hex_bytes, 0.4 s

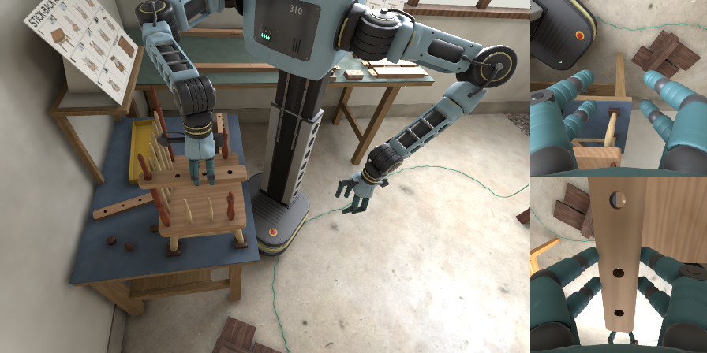R -111 535 435, 2 100 -9, -16 9 98, 36, tips 19 -26 130, 19 26 131, -19 26 131, -19 -26 130. L 344 731 503, -20 98 -4, 18 0 -98, 50, tips 19 33 131, 19 -33 131, -19 -33 131, -19 33 131. Base. Camera 1595, 7 77 63, 100 -9 0

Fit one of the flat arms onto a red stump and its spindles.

80082FA3D800800800D078008008008008008008008008008008008008008008008008008008EA800800800800800800800800800800800800800800800
